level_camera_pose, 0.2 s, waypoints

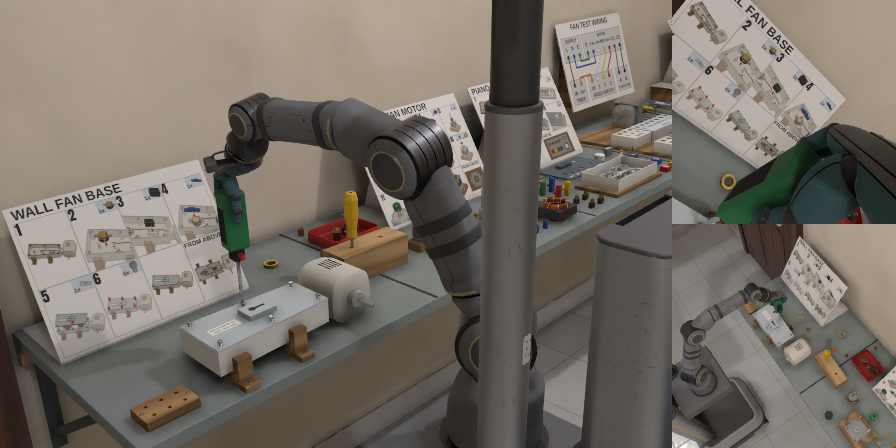R -206 443 1220, -1 100 0, -51 -1 86, 36, tips 13 15 104, 17 63 105, 4 63 105. Base. Camera 703, -2 36 93, 100 5 0
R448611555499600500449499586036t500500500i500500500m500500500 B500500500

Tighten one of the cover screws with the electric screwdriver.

R449612555500600500449500586021t503532489i500478494m500488497
